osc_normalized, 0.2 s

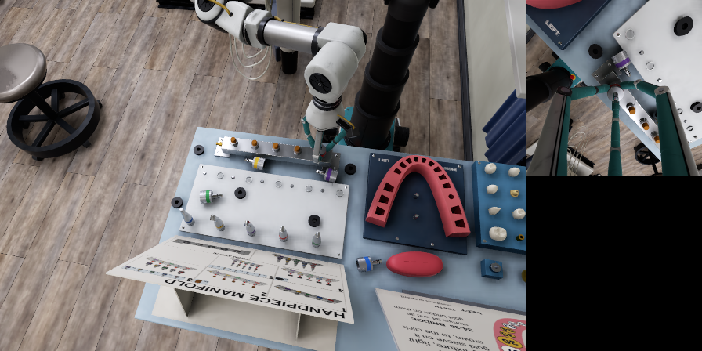R 417 -168 50, 0 0 -100, 39 -92 0, 25, tips 0 -16 198, 19 8 199, -15 13 198. Base. Camera 905 -146 868, -42 -17 -89, -22 97 -8

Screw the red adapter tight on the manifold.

[-0.003, 0.003, 0.000, 0.000, 0.000, 0.063, 0.76, 0.000, -0.003, 0.006, -0.007, 0.008, 0.000, 0.000, -0.012, 0.000, 0.000, 0.000, 0.000]
